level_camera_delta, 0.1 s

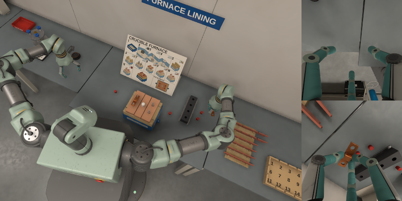R 453 1081 489, 0 100 0, -100 0 10, 14, tips 0 -29 145, 7 4 146, -7 3 146. L -464 1011 714, 0 100 0, 99 0 10, 90, tips 0 54 147, 46 -27 147, -46 -27 147. Base. Camera 1953, 5 89 45, 100 -6 0

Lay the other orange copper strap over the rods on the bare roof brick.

R472481497500475500486t500514495i497491496m503491496 L500500500500500500501t500501500i500500500m500500500 B500500500
